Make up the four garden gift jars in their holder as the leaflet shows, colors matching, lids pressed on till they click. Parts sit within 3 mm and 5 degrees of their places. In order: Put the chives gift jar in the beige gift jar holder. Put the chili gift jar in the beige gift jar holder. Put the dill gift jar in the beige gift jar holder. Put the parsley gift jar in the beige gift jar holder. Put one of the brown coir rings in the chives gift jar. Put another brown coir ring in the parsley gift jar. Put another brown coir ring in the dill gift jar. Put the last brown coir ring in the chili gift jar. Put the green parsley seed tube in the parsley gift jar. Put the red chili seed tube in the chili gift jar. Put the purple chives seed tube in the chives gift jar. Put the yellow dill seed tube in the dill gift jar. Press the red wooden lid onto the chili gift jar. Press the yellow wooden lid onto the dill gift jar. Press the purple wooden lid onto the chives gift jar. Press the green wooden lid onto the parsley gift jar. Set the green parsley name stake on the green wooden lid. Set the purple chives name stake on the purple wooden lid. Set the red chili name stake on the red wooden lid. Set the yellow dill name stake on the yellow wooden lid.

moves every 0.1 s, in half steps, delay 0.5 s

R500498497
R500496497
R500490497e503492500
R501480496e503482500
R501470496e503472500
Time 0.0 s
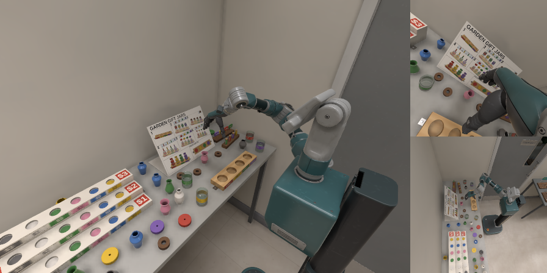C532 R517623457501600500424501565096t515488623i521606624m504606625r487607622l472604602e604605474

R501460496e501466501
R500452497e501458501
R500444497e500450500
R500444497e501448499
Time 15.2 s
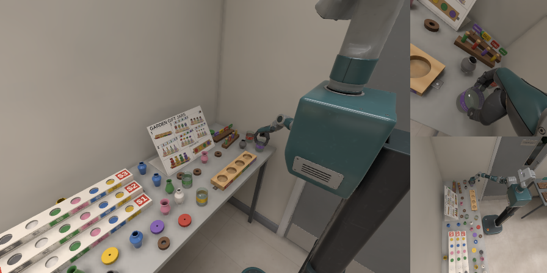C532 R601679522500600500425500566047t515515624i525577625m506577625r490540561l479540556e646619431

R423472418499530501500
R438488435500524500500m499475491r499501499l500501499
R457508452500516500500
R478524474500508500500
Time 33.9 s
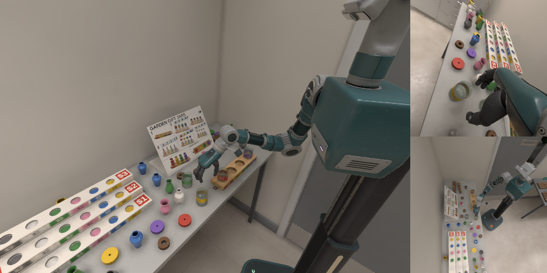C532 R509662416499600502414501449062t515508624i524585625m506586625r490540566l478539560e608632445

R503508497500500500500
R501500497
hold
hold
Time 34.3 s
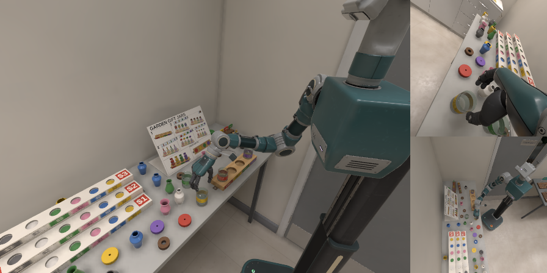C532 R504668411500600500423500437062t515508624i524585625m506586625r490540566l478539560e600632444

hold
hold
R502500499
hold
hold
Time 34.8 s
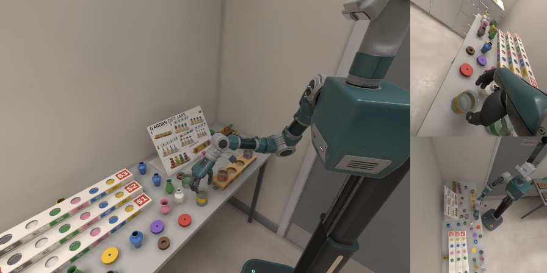C532 R504670411500600500423500437062t515508624i524585625m506586625r490540566l478539560e600632444

hold
R499516498i500501500
R497534497
R499546496
R501544496
R503538497
R501528497
R501514497
hold
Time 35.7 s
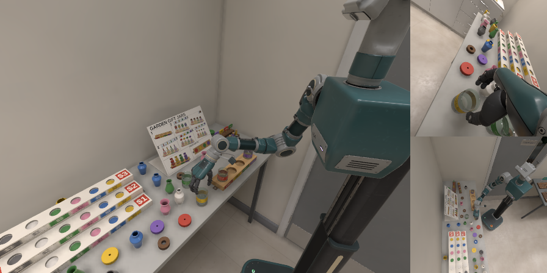C532 R504673411500600500423500437063t515508624i524586625m506586625r490540566l478539560e600633443

hold
hold
Rt500505500i500495500m500495500
hold
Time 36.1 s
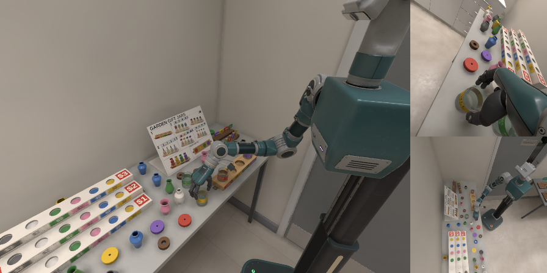C532 R504681411500600500423500437063t515508624i524586625m506586625r490540566l478539560e601633442

Rt500505500i500495500m500495500
Rt500504500i500495500m500495500
Rt500499500i500495500m500495500
Ri500499500m500495500
Rt501517498i499493499m500493498r500500499l500500499
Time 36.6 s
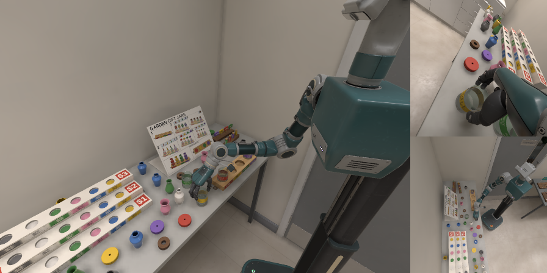C532 R504682411500600500423500437058t515510624i524583625m506583625r490540566l478539560e601633442

Rt502536492i498485498m500487496r500500497l501500497
Rt504548484i498478495m500480493
Ri498477495r500500497l501500497
R502488499t504546483i497474493m500476492r500500497l501500497
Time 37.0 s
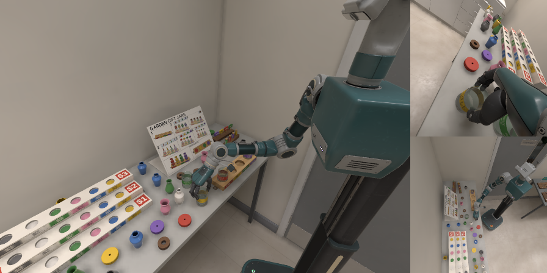C532 R504682411500600500423500437052t515511625i524579626m506578625r490540566l478539560e601633442

R504470501r500500497
R512448511500504500500m499476492r500500497l500500498e510496512
R525434526500508500500t505546483r500500497l500500498e525494519
R540430546500512500500
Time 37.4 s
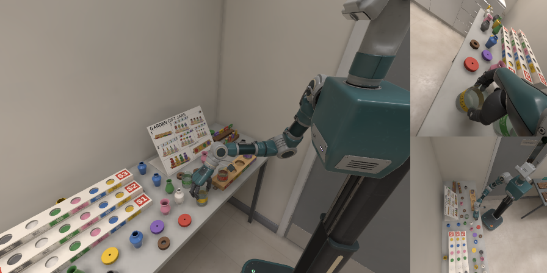C532 R504682411500600500423500437047t515516624i525578625m506578625r490540563l479539557e601633442

R552430559500514500500r500501498l500501498
R559434565500516500500
R559436567500518500500
R560442571499518498500r499501499l500501499
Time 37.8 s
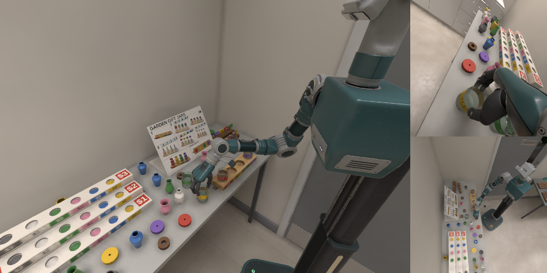C532 R505675412500600500422500438047t515516624i524578625m506577625r490540560l479540554e602633443

R562450575499518498500e569470531
R567468577501520497500
R570484581502520499500r500502499l500501499
R570498582500520500500
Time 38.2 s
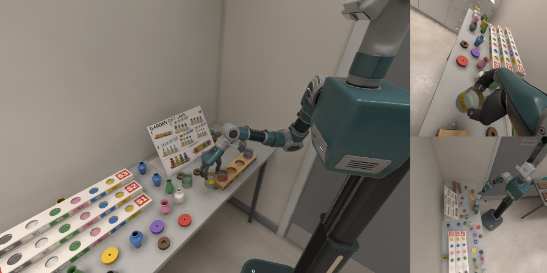C532 R515661424499600500416499446047t516515625i524578625m505577625r490540557l479540552e612630450

R571506584500520500500
R564524576499520498500e572478483
R554548563501516497500
R537566545502512499500
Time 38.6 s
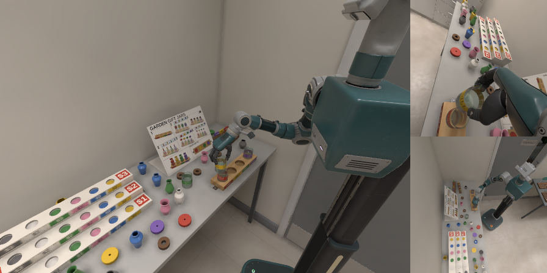C532 R528653440500600500409500458047t516515625i524578625m505577625r490541557l478541551e626624456

R523572526502508499500
R512564511
R505548503
R500526500
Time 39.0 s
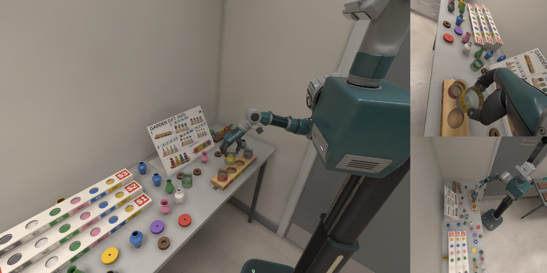C532 R541656456500600499404499471047t516515625i524578625m505577625r490543556l478542551e643617456

R499510496
hold
hold
hold
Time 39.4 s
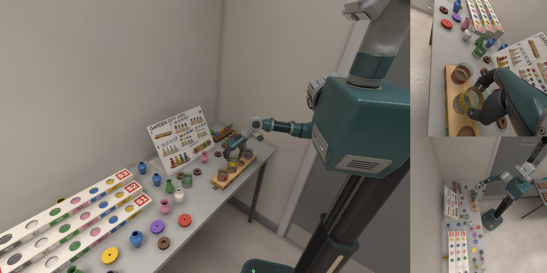C532 R546669462500600500403500476047t516515625i524578625m505577625r490543556l478542551e648618451

R500504500t503546483
R500510500497500499500
R500512500
R499512498
R499514498
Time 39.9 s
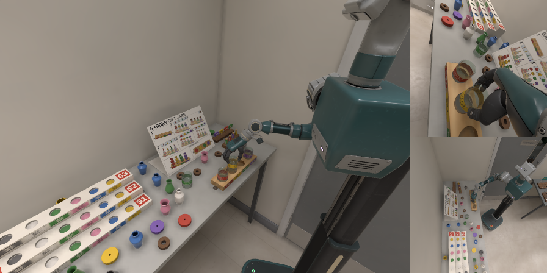C532 R546672462500600500403500476047t516515625i524578625m505577625r490543556l478542551e647618450

R501518496
R499520498
R499518498
R499512498
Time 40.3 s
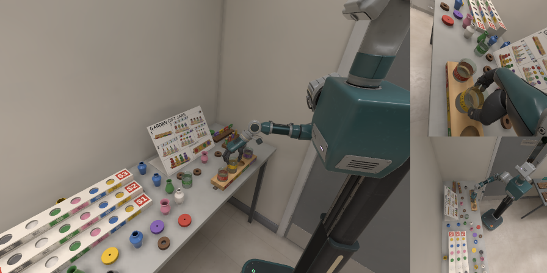C532 R546674462501600499403500476047t515515624i524578625m505577625r490543556l478542551e647618450

hold
hold
hold
hold
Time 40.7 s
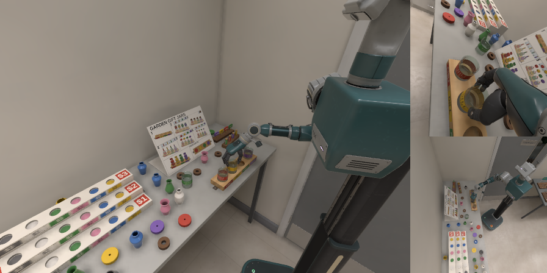C532 R546678462501600499403500476047t515515624i524578625m505577625r490543556l478542551e646619450

hold
hold
R499500498
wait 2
Rt502525495i498487498m500488497
Rt499500500i500499500m500499500
Rt500499500i500501500m500501500
Rt500499500i500502500m500502500
Rt500499500i500502500m500502500
Rt500499500i500502500m500502500
Rt500492499i500508500m500508500r500500503l500498503
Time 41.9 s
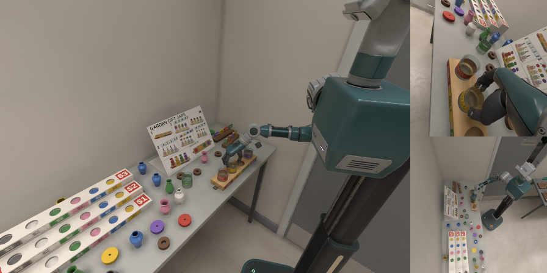C532 R546679462501600499403500476048t515515625i524578625m505577625r490543556l478542551e646620449

Rt500494500i500508500m501507500r500499504l500499503
Rt500497500i500505500m501504500r500498507l501498506
Ri499499500m501500500l501499504
R501490497t501502500r500501503l500500503
R501472497m500499500r500500502l500500502
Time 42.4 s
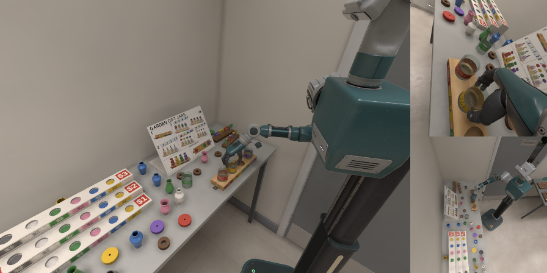C532 R546679462501600499403500476055t514511625i524581625m505581625r490543556l478542551e646620449

R499456498i500499500r500500502e504494505
R495448497r500499502
R480452490l501500501
R457460482r500499501
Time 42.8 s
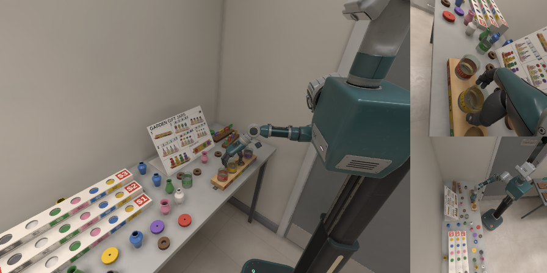C532 R546679462501600499403500476065t514507624i524587625m506586625r490541563l479540557e646620449

R433472473l500499501
R411482465
R399488461
R394490458e398536495
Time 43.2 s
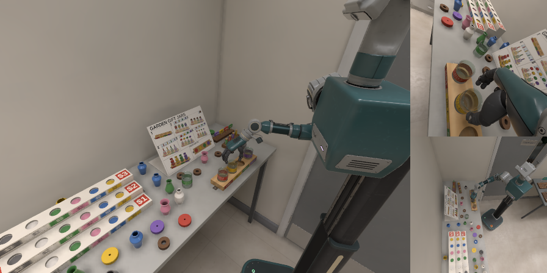C532 R545670462501600499403500476063t515508624i523586625m506585625r490541565l478540558e647619450

R394490458503500501500
R396490456
R396490458
R398490457
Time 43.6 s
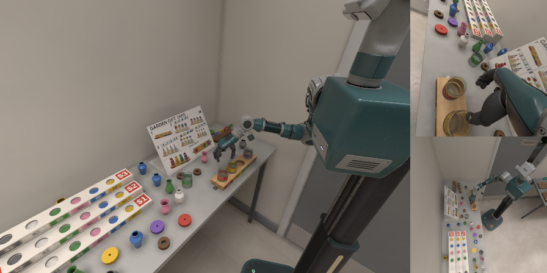C532 R531665456501600499403500476063t515508624i523586625m506585625r490540566l478539559e636622453

R401492458
R403494460
R420506467
R447524477
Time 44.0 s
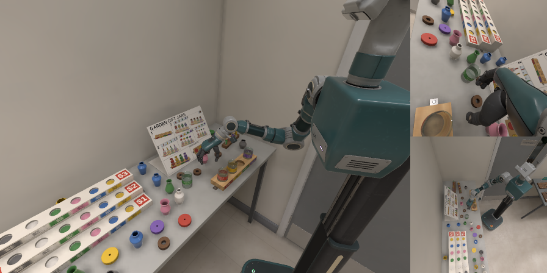C532 R509664449501600500403501475063t515508624i523586625m506585625r490540566l478539559e615628452

R475536487
R494534494
R501524496
hold
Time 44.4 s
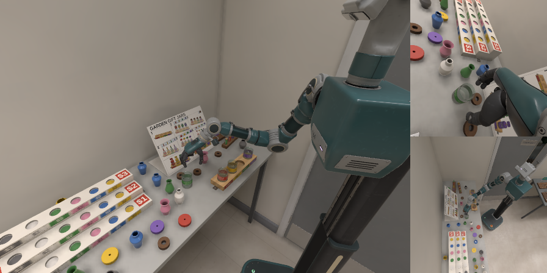C532 R489663441501600500403501475063t515508624i523586625m506585625r490540566l478539559e594630448

hold
hold
R502498499
hold
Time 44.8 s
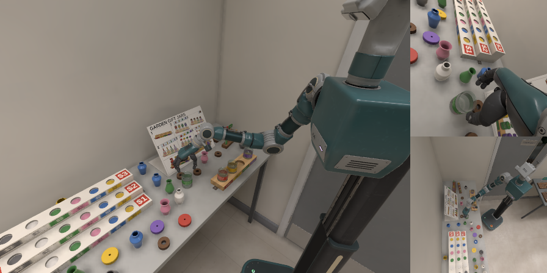C532 R483669439501600500403501476063t515508624i523586625m506585625r490540566l478539559e587630444

hold
R502498499
hold
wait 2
R501514497501502502500
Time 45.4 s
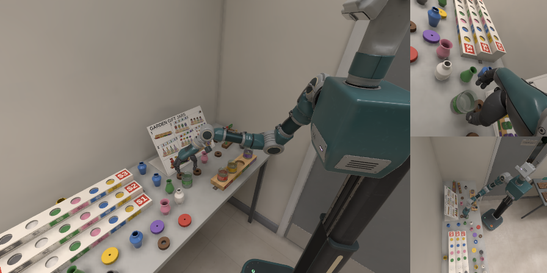C532 R484670439500600500403500476063t515508624i523586625m506585625r490540566l478539559e588630444

R503534495e503508484
R503548495
R501546496
R501538497
R501528497
R503514497
hold
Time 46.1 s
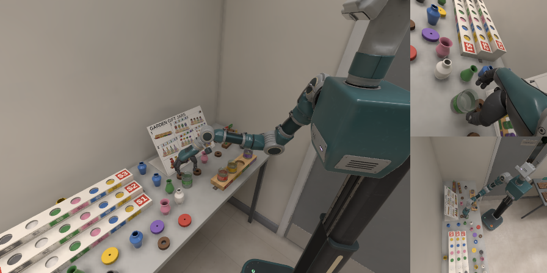C532 R484673439500600500403500476063t515508624i523586625m506585625r490540566l478539559e588631443

hold
hold
hold
hold
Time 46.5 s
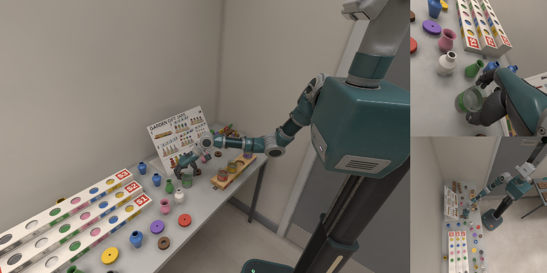C532 R484681439500600500403500476063t515508624i523586625m506585625r490540566l478539559e588632441

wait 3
Rt500505500i500495500m500495500
hold
Rt500505500i500495500m500495500
Rt500504500i500495500m500495500
Rt500499500i500495500m500495500
Ri500499500m500495500
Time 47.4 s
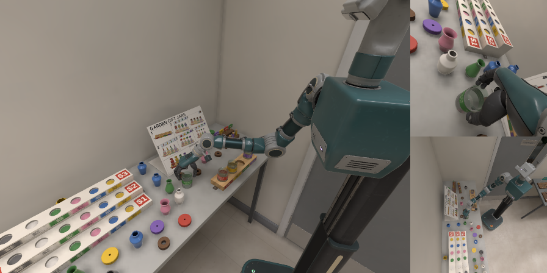C532 R484682439500600500403500476062t515508624i523585625m506585625r490540566l478539559e588632441

R501500497t501517498i499493499m500493498r500500499l501500499
Rt502536492i499485498m500487496r500500497l501501497
Rt504549484i498478495m500480493
Rt504546484i498477494r500500497l501500497
R501488497t505547483i497474493m499476492r500500497l500500498
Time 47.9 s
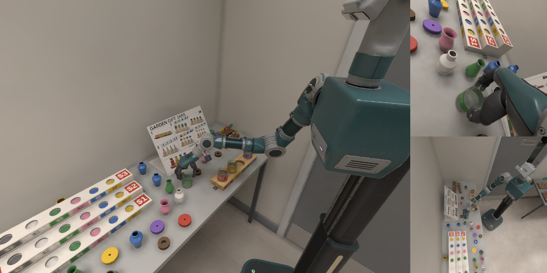C532 R484682439500600500403500476052t515511624i524578626m506578626r490540566l478539559e588632441

R504466499l500500498
R520446508r500500497l500500498
R545438521
R570440534500502500500r500501497l500501498
R587444542
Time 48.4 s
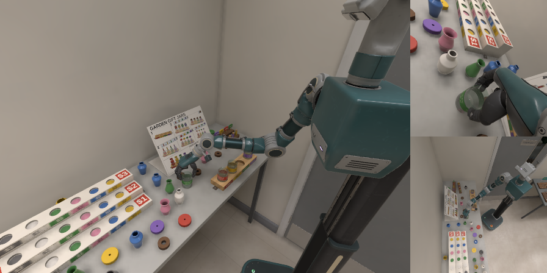C532 R484682439500600500403500476047t515515624i524577625m506577625r490540563l479540556e588632441

R594446545500504500500
R594448545r500501498l500501498e583484536
R594450545499502498500e582478533
R595450547499502498500
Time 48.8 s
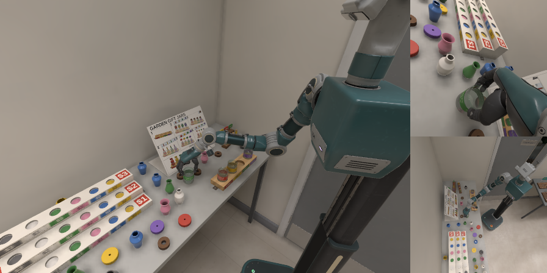C532 R487673441500600500403500477047t515515624i524577625m505577625r490540560l479539554e592631444

R598456551499504498500r499502499l500501500
R601468552
R602480551500502500500
R604488551502504499500e597466496
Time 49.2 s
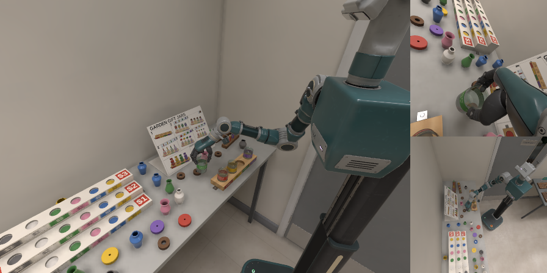C532 R505663450499600500402499479047t515515624i524577625m505576625r490541557l478541552e609629452

R604496551e594468485
R604502551499504498500e587468476
R598518551e577472471
R585544544
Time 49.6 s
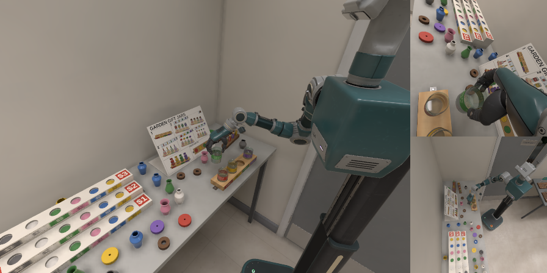C532 R524654460499600500402499481047t515515624i524577625m505576625r490543556l478542551e627623457

R565566534500502500500
R540576521
R520568508
R507552502
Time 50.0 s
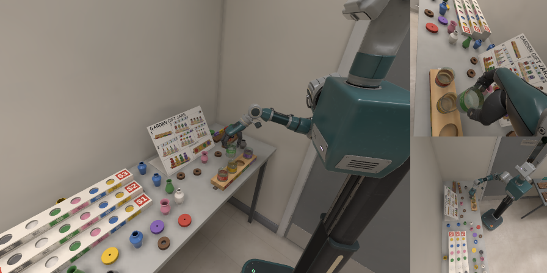C532 R545653470499600500402499483047t515515624i524577625m505576625r490543556l478542551e646616454

R502530499
hold
hold
hold
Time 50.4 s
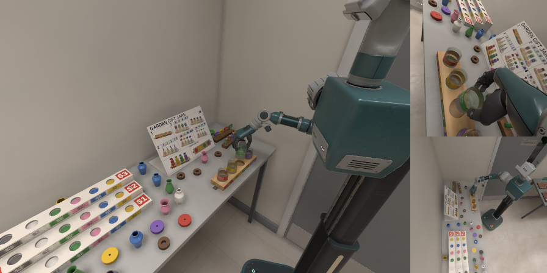C532 R559664478499600499401499484047t515515624i524577625m505576625r490543556l478542551e656614448

Rt503547483
R499500496
R497506497501500497500
R497510497
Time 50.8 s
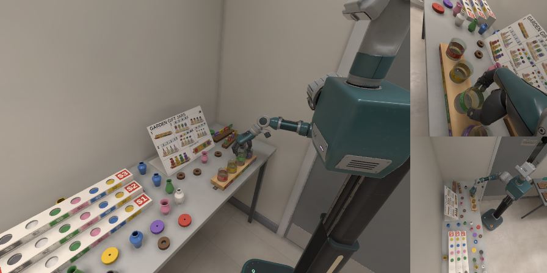C532 R560672478499600500401499484047t515515624i524577625m505576625r490543556l478542551e655615446

R499512498
R499512498
R499514498
R499516498
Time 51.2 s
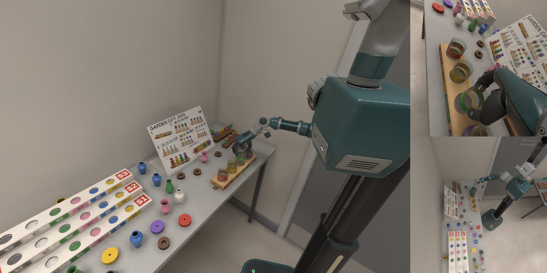C532 R560672478499600500401499484047t514515624i524577625m505577625r490543556l478542551e655615446

R499520498
R499520498
R499512498
hold
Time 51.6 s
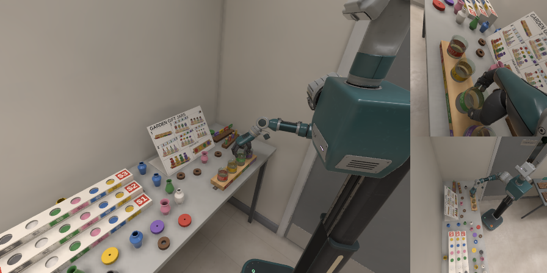C532 R560674478500600500401500484047t514515624i524577625m505577625r490543556l478542551e654616446

hold
R499500498t504537490i498481496m501482495
Rt501513498i499493499m500494498
Rt500499500i500501500m499500500
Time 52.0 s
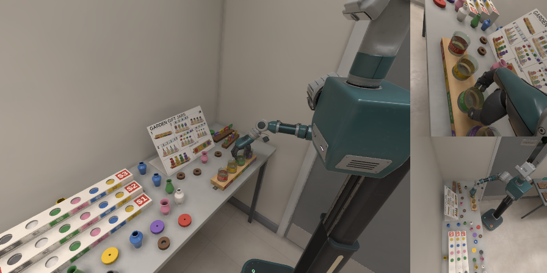C532 R560678478500600500401500484047t514515624i524577625m505577625r490543556l478542551e653617445

Rt500499500i500501500m499501500
Rt500499500i500502500m500502500
Rt500499500i500502500m500502500
Rt500495499i500506500m501505500r500499501l500499501
Rt501492499i500509500m501508500r500499502l500500503
Rt501496500i500506500m501506500r500498506l500499504
Rt501500501i500501500m501502500r500499504l501498506
